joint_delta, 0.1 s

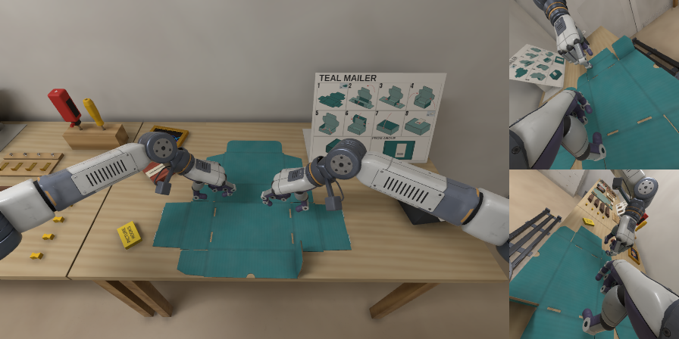R joints 56 43 -73 102 83 -54 -28, 495 -76 95, 1 3 -100, 21 98 3, 40, tips 15 9 115, 15 84 116, 6 44 74, -9 40 66, -21 39 60. L joints 59 41 -74 88 95 -56 -49, 541 113 73, 0 -2 -100, -12 99 -2, 24, tips 16 -19 106, 16 -74 107, 6 -43 74, -10 -41 66, -21 -40 60. Torso joints 692. Base. Head 0 48. Camera 128 0 651, 67 0 -74, 0 -100 0

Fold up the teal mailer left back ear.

R501497495508488495510501t500500500i500500500m499500500r500500500l500500500 L503502504492507493490501t500500500i500500500m500500500r500500500l500500500 B500500500
